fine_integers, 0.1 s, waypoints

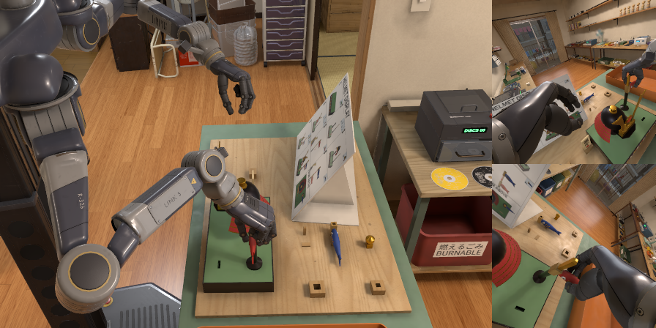R 438 -273 197, -9 -1 -100, 97 -23 -8, 15, tips 15 29 125, 25 58 126, 7 59 126, -10 43 56, -22 42 51. L 463 64 330, -3 -49 -87, -83 49 -25, 19, tips 15 -30 125, 24 -63 125, 6 -63 126, -10 -40 66, -21 -39 60. Base. Camera 310 -951 975, 13 77 -63, 98 -19 -3
43772,-27266,19682,-24317,-19161,1180,1493,1511,2868,12452,2477,5846,12558,655,5878,12564,-1018,4262,5610,-2204,4230,5058,46341,6406,32993,13228,-24761,6327,1864,1489,-2961,12480,2415,-6333,12530,591,-6316,12560,-986,-4020,6596,-2114,-3875,5972,0,0,0

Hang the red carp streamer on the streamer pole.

43755,-27251,19603,-24309,-19158,1185,2455,1503,2295,12445,2474,6623,12548,653,6709,12547,-1024,4222,5712,-2165,4233,5041,46353,6460,32993,13326,-24792,6202,1889,1480,-2920,12485,2397,-6340,12568,589,-6322,12557,-991,-4028,6501,-2089,-3868,5976,30,-13,1
